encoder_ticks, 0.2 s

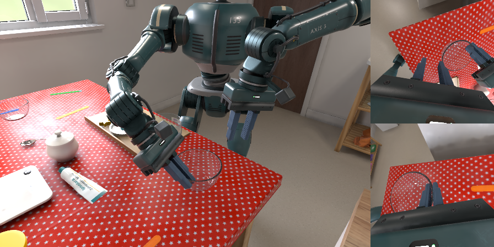R joints 68 10 -57 51 -90 70 -43, 616 18 832, 7 68 -73, 95 -27 -16, 6. L joints 115 30 -118 93 112 -66 -94, 504 115 903, 8 -13 -99, 51 -85 16, 30. Torso joints 296. Base. Camera 983 105 1196, -84 -21 -50, -25 97 0
2817,2165,1398,2627,1019,2849,1558,6,3360,2393,701,3112,3323,1299,974,30,296,0,0,2048

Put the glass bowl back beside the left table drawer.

2815,2135,1398,2579,1032,2854,1503,5,3360,2393,701,3112,3323,1299,974,30,296,0,0,2048
